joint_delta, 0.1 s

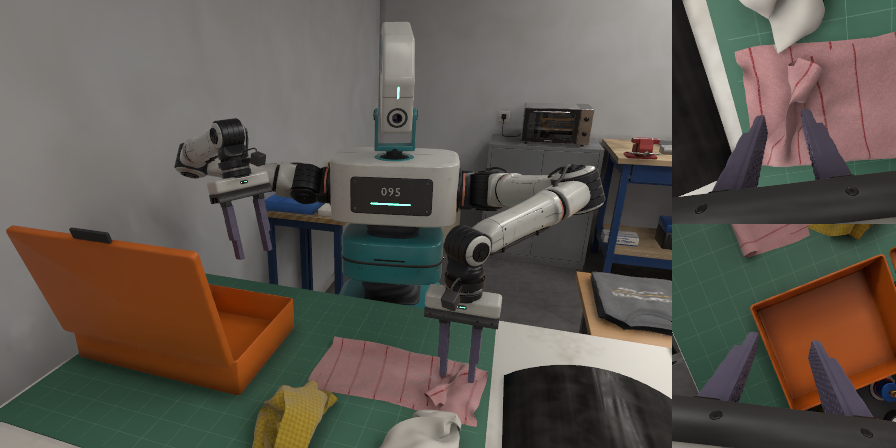R joints 137 73 -106 118 -62 94 -4, 369 -284 204, 16 21 -97, 78 -62 -1, 60. L joints 109 30 -113 86 -72 79 41, 514 165 44, 0 1 -100, -17 -98 -1, 41. Torso joints 403. Base. Camera 1317 96 629, -92 -19 -34, -19 98 -1

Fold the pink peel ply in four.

R500501500500500500500500 L520505510493514531490506 B500500500
